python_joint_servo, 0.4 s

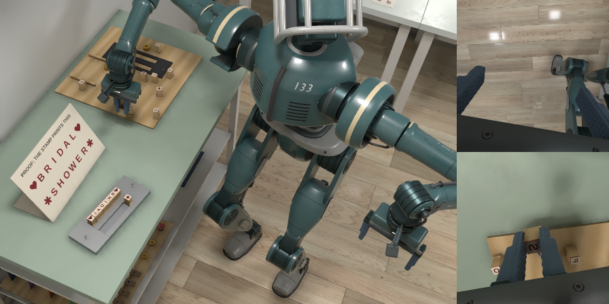R joints 77 104 -97 124 -103 73 1, 269 -463 99, 1 -7 -100, 38 -92 7, 17. L joints -40 84 67 120 100 -115 27, 296 433 302, 0 0 -100, 0 -100 0, 110. Torso joints 378. Base. Camera 1044 499 1456, -50 -35 -79, -63 78 5
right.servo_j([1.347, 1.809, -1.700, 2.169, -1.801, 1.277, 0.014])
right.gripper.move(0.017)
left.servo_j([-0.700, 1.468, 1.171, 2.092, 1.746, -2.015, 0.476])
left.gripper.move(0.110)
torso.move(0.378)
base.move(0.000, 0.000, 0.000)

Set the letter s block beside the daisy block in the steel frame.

right.servo_j([1.351, 1.415, -1.636, 2.085, -1.823, 1.398, 0.444])
right.gripper.move(0.000)
left.servo_j([-0.700, 1.468, 1.171, 2.092, 1.745, -2.014, 0.475])
